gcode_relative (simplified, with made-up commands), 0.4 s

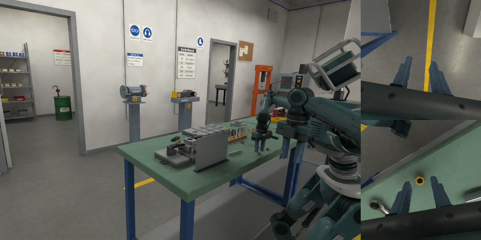R 300 -222 34, -1 0 -100, 82 57 -1, 36. L 322 358 225, 0 1 -100, -64 77 0, 33. Base. Camera 587 1086 502, 16 -96 -23, -98 -18 3

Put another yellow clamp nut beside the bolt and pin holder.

T1 G91 G1 X-1.6 Y-1.4 Z-22.2 A0.2 B-0.3 C-3.0 S1.8
